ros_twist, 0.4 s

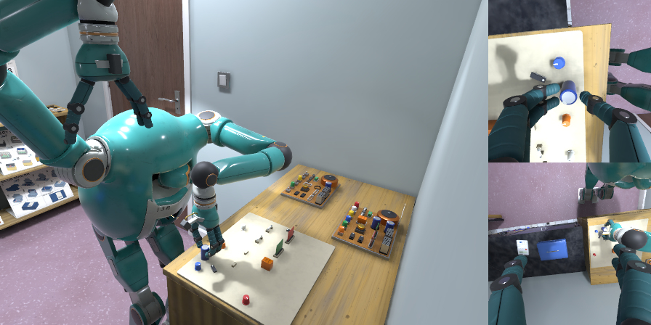R 330 -290 448, 0 0 -100, 0 100 0, 126, tips 0 -75 146, 12 74 147, -12 74 147. L 360 -69 45, 0 1 -100, -100 6 0, 29, tips 0 24 146, 12 -23 146, -12 -23 146. Base. Camera 850 -575 624, -54 74 -40, 79 61 5

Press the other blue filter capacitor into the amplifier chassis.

right_twist: {linear: {x: 0.000, y: 0.000, z: 0.000}, angular: {x: 0.00, y: 0.00, z: 0.00}}
right_gripper: {position: 0.126}
right_thumb: {thumb_x: 0.000, thumb_y: 0.000, thumb_z: 0.000}
right_index: {index_x: 0.000, index_y: 0.000, index_z: 0.000}
right_middle: {middle_x: 0.000, middle_y: 0.000, middle_z: 0.000}
left_twist: {linear: {x: -0.001, y: 0.000, z: -0.002}, angular: {x: 0.00, y: 0.00, z: 0.00}}
left_gripper: {position: 0.016}
left_thumb: {thumb_x: 0.000, thumb_y: -0.016, thumb_z: 0.000}
left_index: {index_x: 0.000, index_y: 0.012, index_z: 0.001}
left_middle: {middle_x: 0.000, middle_y: 0.012, middle_z: 0.001}
cmd_vel: {linear: {x: 0.000, y: 0.000}, angular: {z: 0.000}}
